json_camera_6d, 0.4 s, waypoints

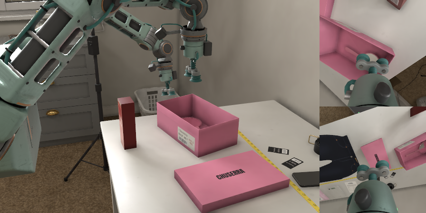R 90 -79 921, 2 92 40, -25 -38 89, 40. L 37 -48 1411, 13 99 11, -61 -1 79, 40. Camera 672, -2 -92 -39
{"right": {"position": [0.090, -0.079, 0.921], "rotation": [-0.969, 0.115, -0.220, -0.248, -0.379, 0.892], "gripper": 0.040}, "left": {"position": [0.037, -0.048, 1.411], "rotation": [-0.779, 0.171, -0.603, -0.613, -0.007, 0.790], "gripper": 0.040}}

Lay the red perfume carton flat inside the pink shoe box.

{"right": {"position": [0.091, -0.079, 0.921], "rotation": [-0.969, 0.116, -0.219, -0.247, -0.378, 0.892], "gripper": 0.040}, "left": {"position": [-0.020, -0.044, 1.397], "rotation": [-0.843, 0.086, -0.530, -0.495, 0.257, 0.830], "gripper": 0.040}}
